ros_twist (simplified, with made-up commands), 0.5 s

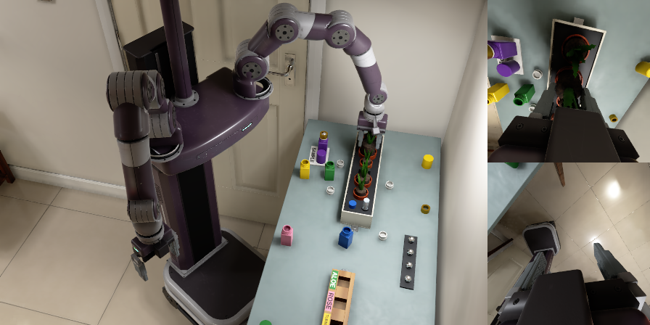R 299 -404 1054, 0 0 -100, 0 -100 0, 94. L 350 468 922, 1 0 -100, 86 50 1, 49. Base. Camera 1060 -754 2210, -53 47 -71, 70 72 -5

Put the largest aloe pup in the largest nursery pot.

right_twist: {linear: {x: 0.000, y: 0.000, z: 0.000}, angular: {x: 0.00, y: 0.00, z: 0.00}}
right_gripper: {position: 0.094}
left_twist: {linear: {x: 0.001, y: 0.001, z: -0.024}, angular: {x: 0.00, y: 0.00, z: 0.00}}
left_gripper: {position: 0.047}
cmd_vel: {linear: {x: 0.000, y: 0.000}, angular: {z: 0.000}}
